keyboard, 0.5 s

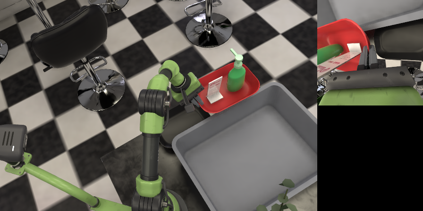R 10 857 500, 46 88 -12, -83 37 -41, 2. Camera 1780, -13 86 49, 99 15 0

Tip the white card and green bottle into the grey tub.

> a1 f8 s87 i4 e8 j2 x2
